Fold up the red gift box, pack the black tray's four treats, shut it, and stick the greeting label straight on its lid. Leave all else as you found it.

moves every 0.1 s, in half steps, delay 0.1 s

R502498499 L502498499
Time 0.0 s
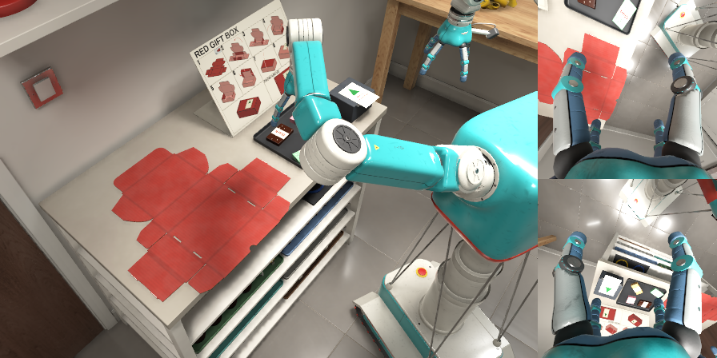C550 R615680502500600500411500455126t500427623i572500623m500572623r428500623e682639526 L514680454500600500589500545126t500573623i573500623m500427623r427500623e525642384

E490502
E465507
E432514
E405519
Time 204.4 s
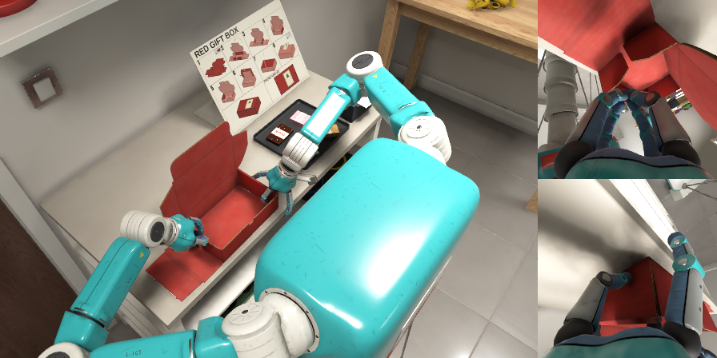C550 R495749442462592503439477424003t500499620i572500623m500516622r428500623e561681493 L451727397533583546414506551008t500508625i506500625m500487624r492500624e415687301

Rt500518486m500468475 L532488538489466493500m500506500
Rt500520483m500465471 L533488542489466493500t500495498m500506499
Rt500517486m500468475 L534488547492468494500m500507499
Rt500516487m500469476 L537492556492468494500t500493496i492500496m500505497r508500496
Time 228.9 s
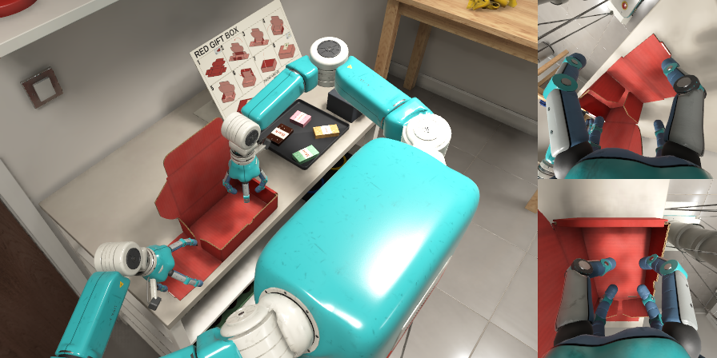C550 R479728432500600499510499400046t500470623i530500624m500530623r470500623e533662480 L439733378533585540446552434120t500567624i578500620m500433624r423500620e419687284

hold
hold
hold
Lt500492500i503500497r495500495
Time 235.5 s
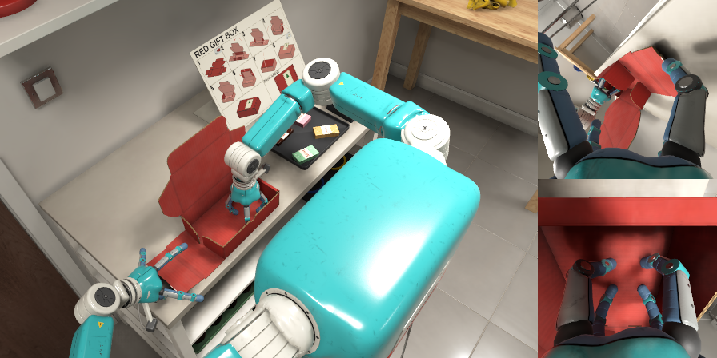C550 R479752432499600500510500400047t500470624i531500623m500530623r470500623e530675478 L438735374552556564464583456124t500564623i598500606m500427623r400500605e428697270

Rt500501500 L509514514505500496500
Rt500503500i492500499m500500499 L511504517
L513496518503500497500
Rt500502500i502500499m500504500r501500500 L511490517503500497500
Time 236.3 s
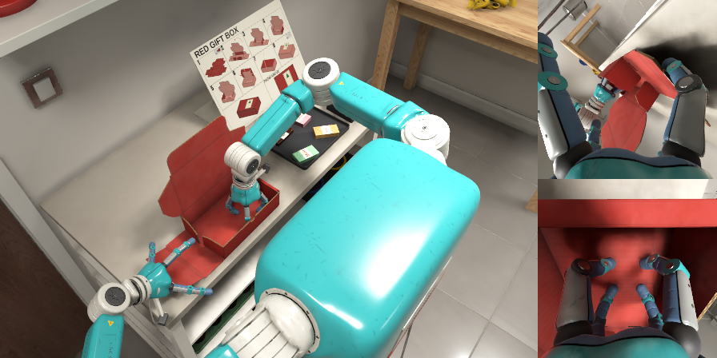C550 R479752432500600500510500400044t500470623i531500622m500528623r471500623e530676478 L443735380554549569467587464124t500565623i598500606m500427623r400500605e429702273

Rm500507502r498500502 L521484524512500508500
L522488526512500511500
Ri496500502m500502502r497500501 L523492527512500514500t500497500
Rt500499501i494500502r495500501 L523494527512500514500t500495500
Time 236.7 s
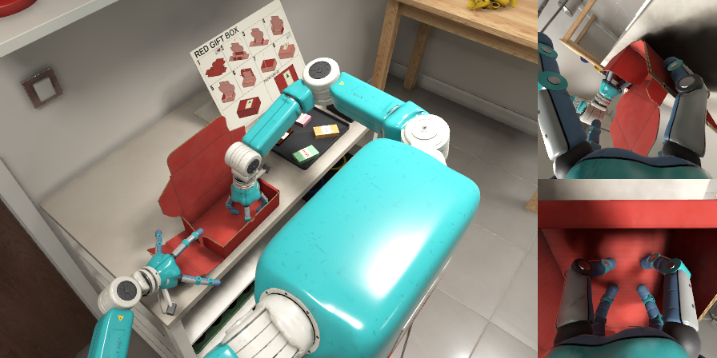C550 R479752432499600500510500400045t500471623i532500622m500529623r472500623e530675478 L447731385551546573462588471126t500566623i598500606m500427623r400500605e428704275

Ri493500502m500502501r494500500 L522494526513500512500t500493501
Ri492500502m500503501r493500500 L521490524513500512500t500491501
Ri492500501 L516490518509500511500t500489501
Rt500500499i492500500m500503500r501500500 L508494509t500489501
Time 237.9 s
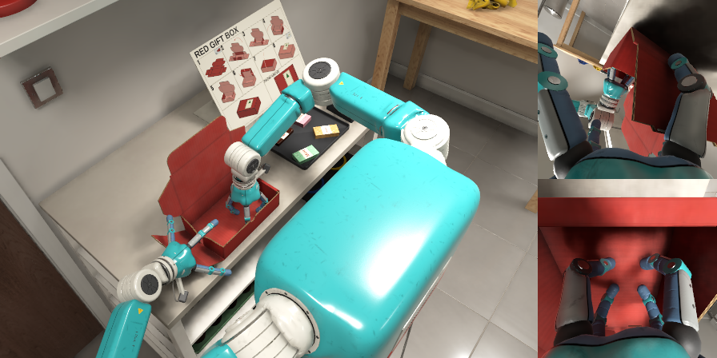C550 R479752432499600499510499400048t500470623i531500621m500530623r475500623e530676478 L453730392545544577451585481126t500574621i598500606m500427623r400500605e427705278

Lt500484505
L504496505504500502500t500484505
Ri498500501m500502501r491500500 L509490514509502508500t500487503
Ri497500501m500505501r490500500 L514486520513502510500t500492501
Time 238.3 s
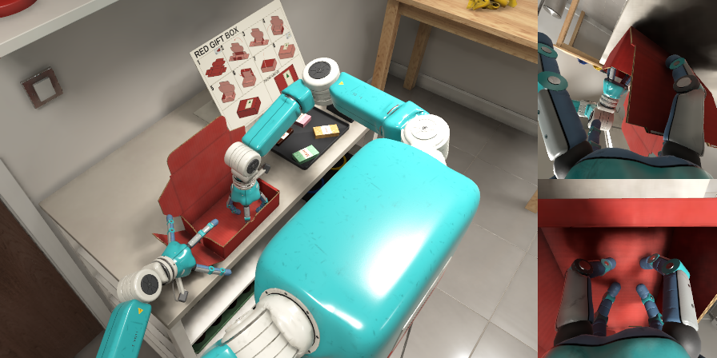C550 R479752432499600500510500400043t500470623i531500623m500527623r477500623e530675478 L453729392545543578450585482126t500567624i598500606m500427623r400500605e427705278

Ri496500502m500508501r490500499 L515484521513502510500t500499499
Ri495500502m500510501r494500500 L514484520512502505500t500504497
Rt500499499m500510501r500500501 L511484517512504498500t500506495
Rm500507501r503500501 L509490514512506490500t500505496
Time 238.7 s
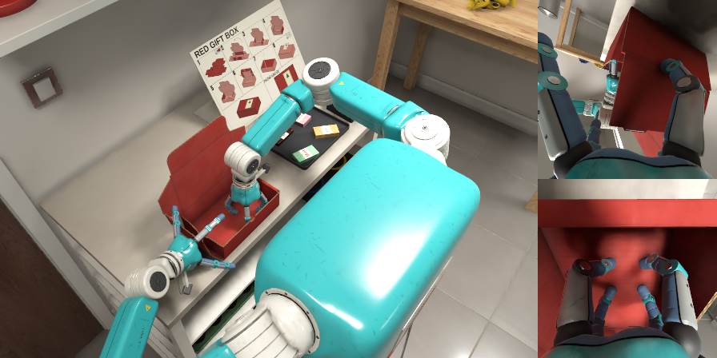C550 R479752432500600500510500400048t500471624i530500623m500531623r467500622e530675478 L456727396544539581445583490124t500565623i598500606m500427623r400500605e427707281

L505498512514510486500t500498498
Ri501500499m500492499r504500499 L501504507517512480500t500490502
Ri502500498m500490499r506500499 L497506503519512479500t500483505
Rt500501501r507500499 L495506497519512479500t500481506
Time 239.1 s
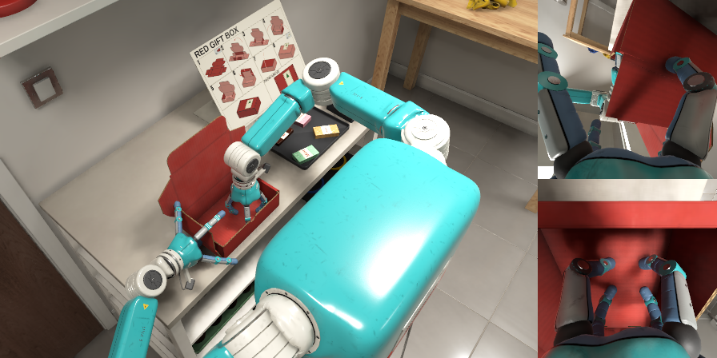C550 R479752432500600500510500400053t500470623i529500624m500536624r468500623e530675478 L457725398551528581451587500126t500568619i598500606m500427623r400500605e432716283

Ri502500499r506500500 L495502494516510479500t500486506
Ri501500500r503500500 L496500495511506482500t500493505
Rt500501501i499500501r498500501 Lt500504503
Lt500516498
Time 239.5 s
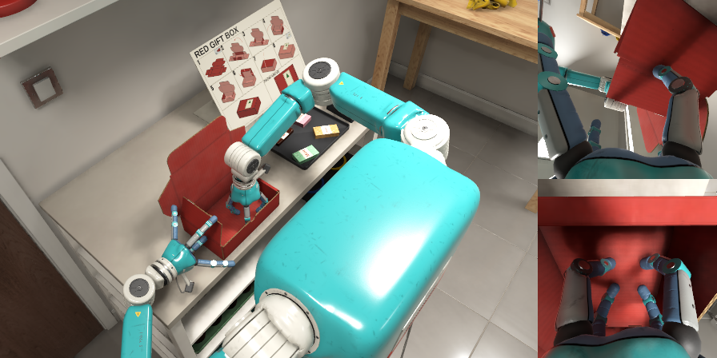C550 R479752431499600500510500400047t500470623i531500622m500530623r475500623e530676478 L455726397560508580467593516112t500553627i598500606m500427623r400500605e439726284

Lt500526491
Ri499500501r495500500 Lt500518492
Rt500499500i498500501r492500500 Lt500508493
Ri498500502r489500500 Lt500499496
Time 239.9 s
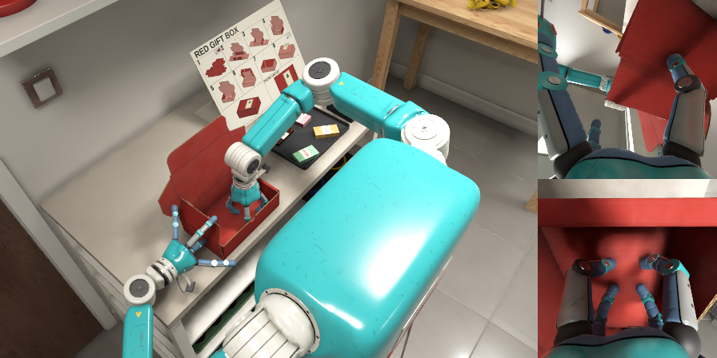C550 R479752432499600500510500400043t500471623i530500623m500527623r473500623e530675478 L456726397561507579468593516126t500573621i598500606m500427623r400500605e439727284

Rt500498500r490500500 Lt500495498
Ri497500502r493500501 Lt500488502
Rt500498501i498500503r499500502 L500498500t500476506
R500514500 L501498502503502497500t500475507
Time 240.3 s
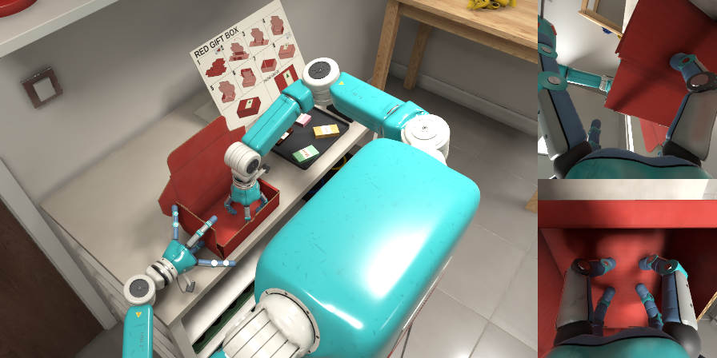C550 R479752432500600500510500400043t500470623i529500623m500526623r464500623e530675478 L456727397561507579468593516126t500571618i598500606m500427623r400500605e439727284

R500516500t500501500i502500500 L503498503506504495500t500480506
R500518500i503500499 L502500506508504494500t500487505
Ri503500498 L506498508509504492500t500497504
Ri501500499 L508496509508504494500t500509501
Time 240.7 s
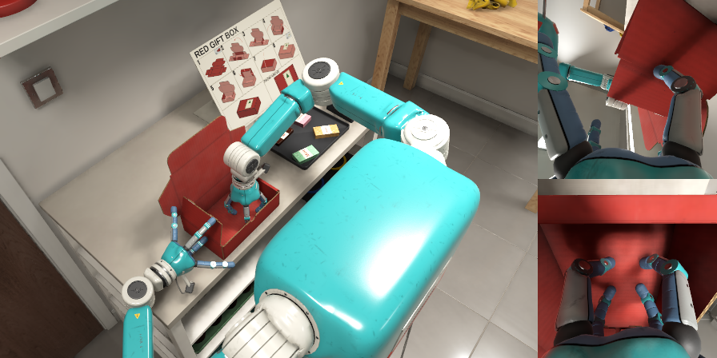C550 R478752432500600500510500400043t500470623i531500623m500526623r468500623e530676478 L455727397562504578470594519111t500552625i598500606m500427623r400500605e441728285

Lt500524495
R504516499i498500502 L505498506503502497500t500529491
Lt500522490
Lt500509493
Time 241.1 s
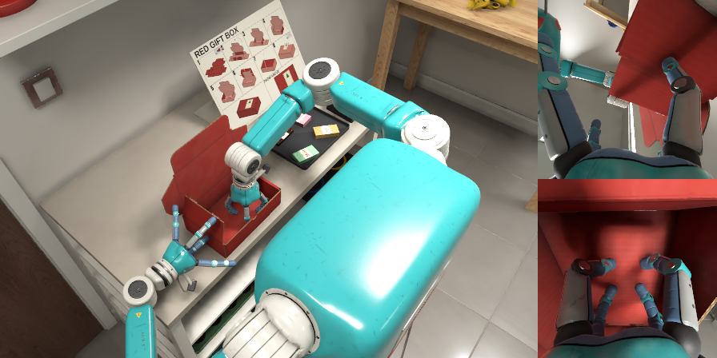C550 R478752432498600500510500400041t500471623i531500622m500525622r469500623e530676478 L456727398563500578473594522126t500570623i598500606m500427623r400500605e442730287

Rt500498501i498500502 Lt500495497
Ri497500502 Lt500489500
Rt500497501i496500502 Lt500480505
Ri495500502 Lt500471507
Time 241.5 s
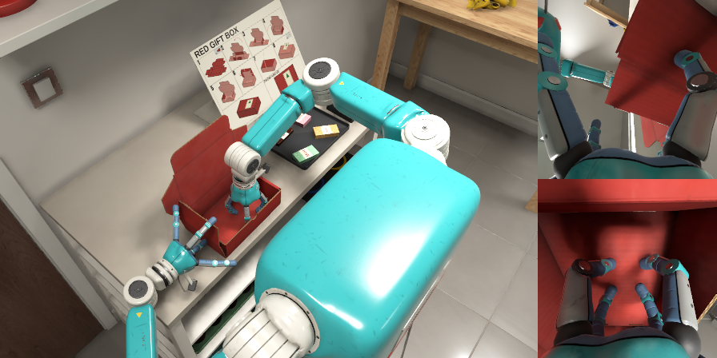C550 R479752432499600500510500400042t500471623i530500623m500526622r469500623e530676478 L456727398563499577473594523126t500575617i598500606m500427623r400500605e442730287

Lt500474506
Lt500477504
Lt500487504m500502500
Rt500502499i502500499 Lt500503504m500506501
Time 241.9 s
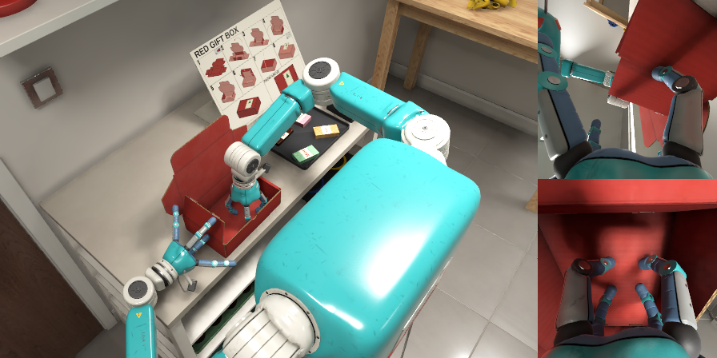C550 R479752432500600500510500400043t500469624i529500623m500526622r468500623e530675478 L456727397563499578473594522110t500551623i598500606m500427623r400500605e442730287

Rt500504499i503500499 Lt500522499m500519505
Rt500505498i503500499 Lt500538491m500519505
Lt500536489m500519503
Ri501500501 Lt500526487m500520502
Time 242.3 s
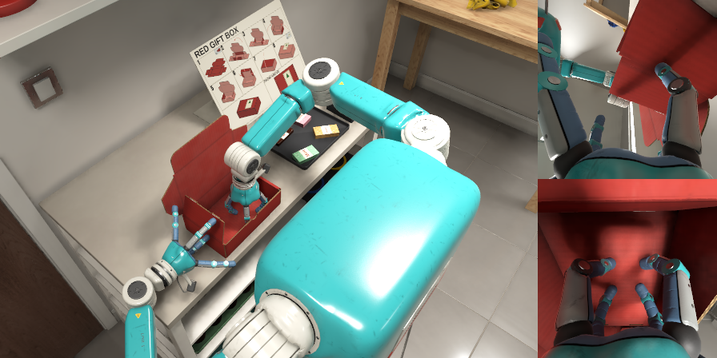C550 R479752432499600500510500400042t500471623i531500622m500526622r469500623e530676478 L456727397563500578473594522110t500564625i598500606m500441627r400500605e442730287

Rt500499501i500500503 Lt500506494m500520500
Lt500491500m500518499
Rt500497501i499500502 Lt500479506m500517499
Rt500496501i499500502 Lt500464508m500515498
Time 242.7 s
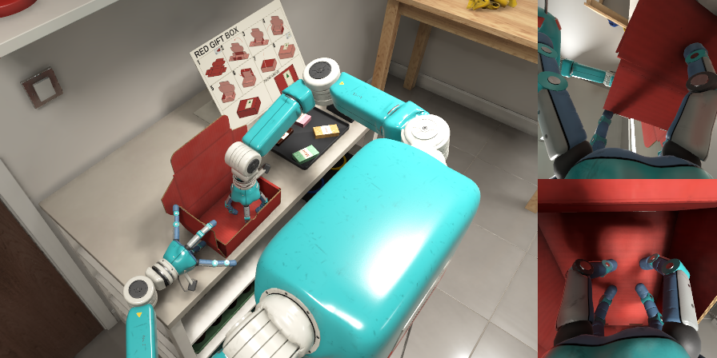C550 R479752432499600500510500400040t500472623i530500622m500526622r469500623e530676478 L456727398563499577473594523107t500584614i598500606m500464628r400500605e442730287

Rt500495501 Lt500464505m500514498
Rt500495501i498500502 Lt500470504m500516497
Rt500495501 Lt500483504
Rt500497501i497500502 Lt500488504
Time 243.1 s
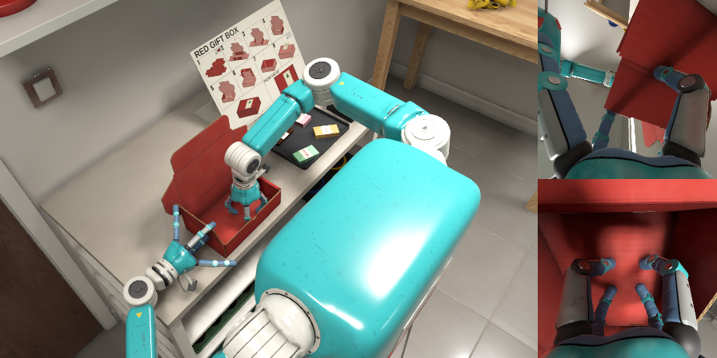C550 R479752432499600500510500400043t500469623i530500623m500526623r468500623e530676478 L457727397563499577473594523063t500549622i598500606m500472628r400500605e442730287

Lt500495504m500508497
Lt500507501m500515496
Lt500521497m500515496
Lt500530493
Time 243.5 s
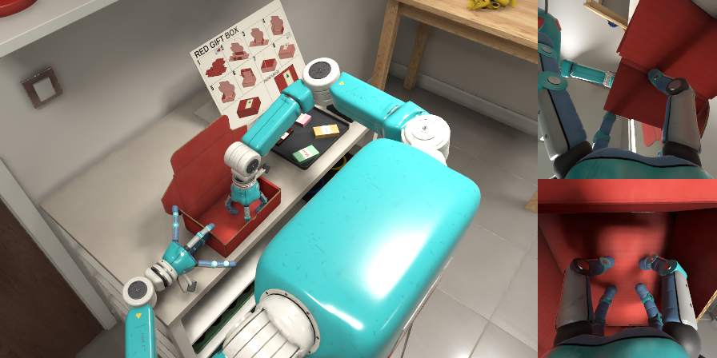C550 R479752432500600500510500400045t500468624i529500623m500526623r468500623e530675478 L456727397563500578473594522056t500546626i598500606m500477627r400500605e442730286

Lt500529491m500514496
Lt500525489m500513496
Lt500518491m500513495
Lt500508497m500513495
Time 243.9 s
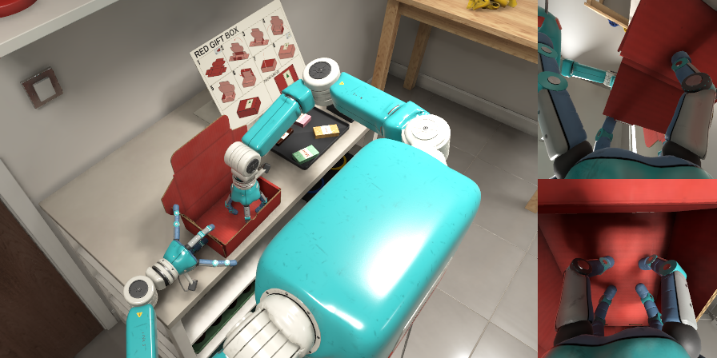C550 R479752432500600500510500400045t500467624i529500623m500526623r468500623e530675478 L457726397563499577473594523077t500579618i598500606m500488624r400500605e442730287

Lt500479509m500504498
Lt500466512m500505499
Lt500462510
Lt500465505m500505499
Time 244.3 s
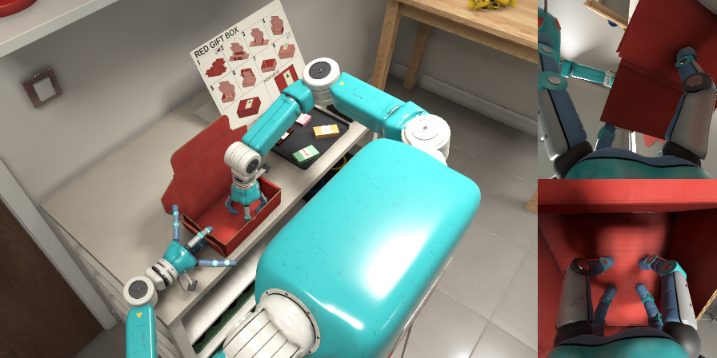C550 R479752432500600500510500400045t500467624i529500623m500526623r468500623e530675478 L456727397563499578473594523073t500581618i598500606m500494622r400500605e442730287

Lt500474503m500505498
Lt500493504
Lt500506502m500502498
hold
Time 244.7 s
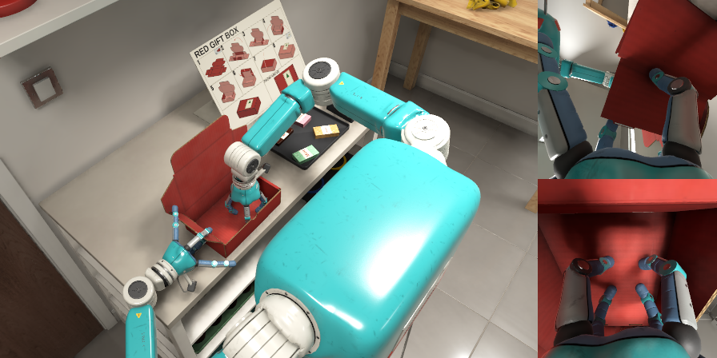C550 R479752432500600500509500400045t500467624i529500623m500526623r468500623e530675478 L456727397563500578473594522037t500547626i598500606m500497622r400500605e442730286

Rt500504499i501500499
Rt500506498i502500499
Rt500509498i503500499 Lt500525493m500492501
Rt500509498i502500500 Lt500529491
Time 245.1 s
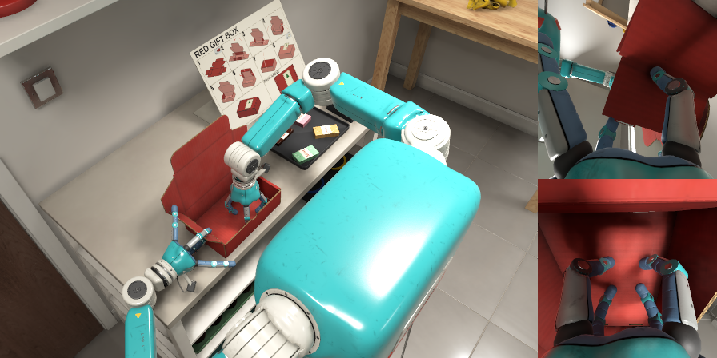C550 R479752432499600500509500400044t500469623i530500622m500526623r469500623e530676478 L456726397563500578473594522039t500549627i598500606m500497621r400500605e442730286

Rt500501500i501500501 Lt500529489m500491501
Rt500496501i500500503 Lt500523489m500492500
Lt500516491m500491500
Rt500496501i499500502 Lt500503499m500489502
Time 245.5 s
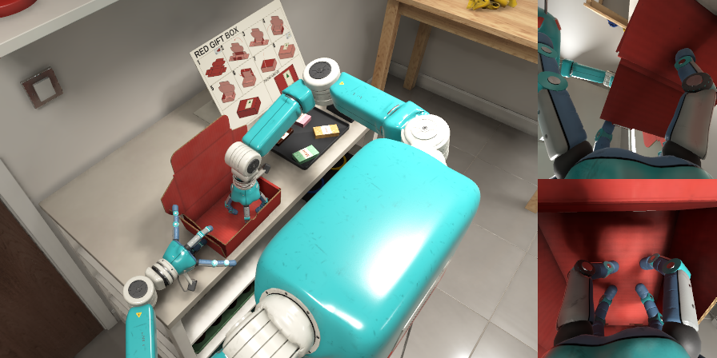C550 R479752432498600500510500400038t500474622i531500622m500526622r469500623e530676478 L456727398563500578473594522081t500583616i598500606m500488622r400500605e442730287

Rt500496501i499500502 Lt500485508m500486503
Ri499500503 Lt500477511m500484504r501500501
Rt500496501 Lt500464511m500485502
Ri498500503 Lt500461508m500486501
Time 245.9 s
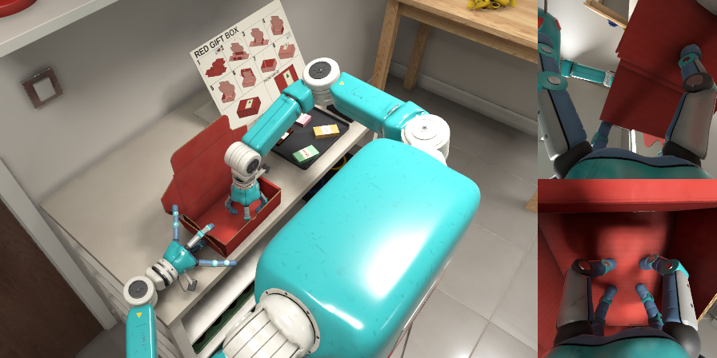C550 R479752432499600500509500400042t500471623i530500623m500526623r468500623e530676478 L456727398563499578473594523094t500581618i598500606m500474624r400500605e442730287

Ri499500502 Lt500463503m500487500
Lt500479501m500487499r499500499
Rt500502499i502500499 Lt500502501m500487498
Rt500504499 Lt500520498m500489498
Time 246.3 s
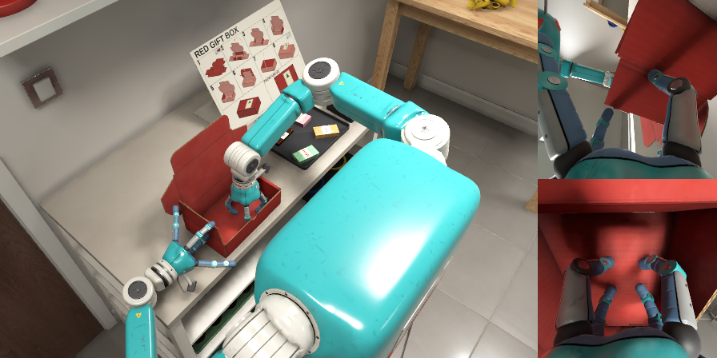C550 R479752432500600500510500400045t500468624i529500623m500526623r468500623e530675478 L456727397563500578473594522072t500545626i598500606m500460626r402500606e442730287

Rt500506499i503500499 Lt500530494
Rt500506499 Lt500529492
Rt500507499i501500501 Lt500526489
Ri500500502 Lt500518492
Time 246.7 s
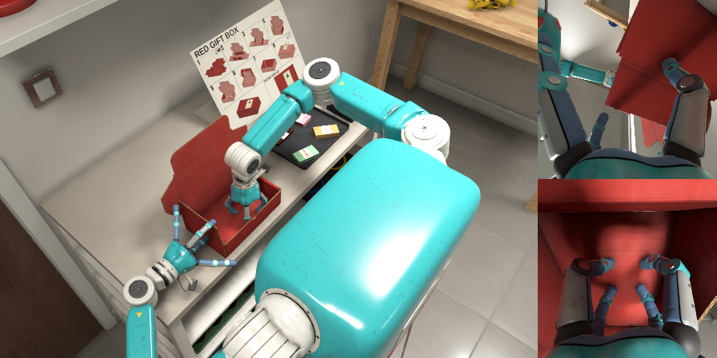C550 R479752432499600500510500400043t500470623i531500622m500526622r469500623e530676478 L457727398563499577473594523108t500569621i598500606m500447624r401500605e442730287

Rt500497501i499500502 Lt500510496
Ri498500503 Lt500495505
Ri496500502 Lt500483509
Rt500494501i495500502 Lt500470510
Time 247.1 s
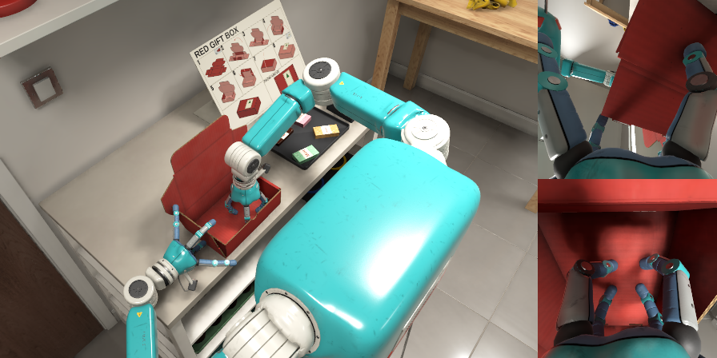C550 R479752432499600500510500400040t500473623i530500622m500526622r468500623e530676478 L457727398563499577474594523125t500586615i598500606m500447623r400500605e442731287

Rt500494500 Lt500463508
Ri496500502 Lt500466503
Lt500474499
Lt500488498
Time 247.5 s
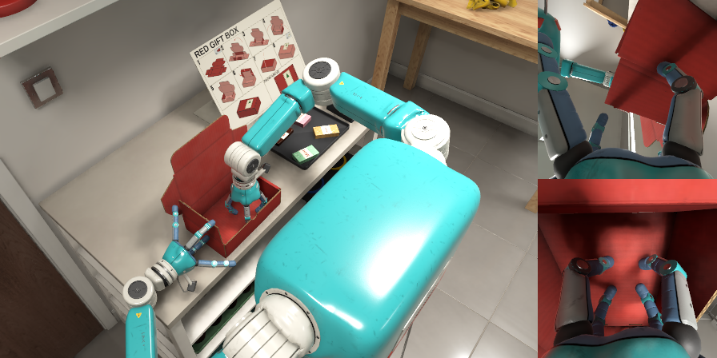C550 R479752432500600500510500400047t500466623i529500623m500526623r468500623e530675478 L456727397563500578473594522093t500554625i598500606m500447623r400500605e442730287

Lt500509498
Lt500530496
L498498501505500493500t500529495
L492500499510502481500t500525493
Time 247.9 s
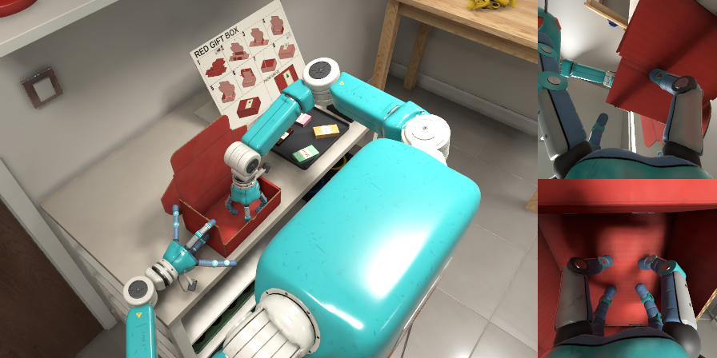C550 R479752432500600500510500400047t500465623i529500624m500526623r467500623e530675478 L456727397563499577473594523087t500547623i598500606m500447623r400500605e442730287

L490502498512502477500t500517494
Lt500507499
Lt500493506
L498498501t500487508
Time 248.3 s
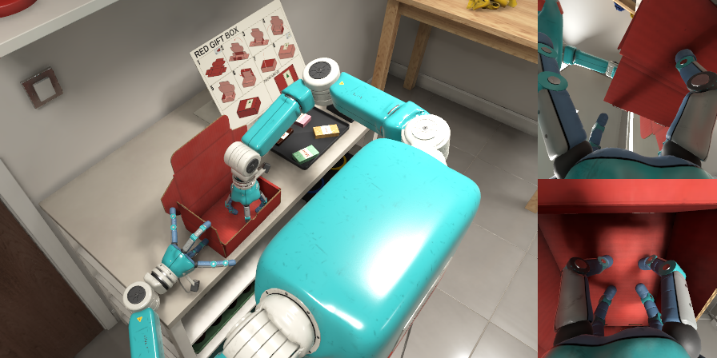C550 R479752432500600500510500400047t500465623i529500624m500526623r467500624e530675478 L455727397563487577485595529118t500579617i598500606m500447623r400500605e447735288

L498498501t500486508
Lt500478507
Lt500490503m500518500
Lt500498500m500512502
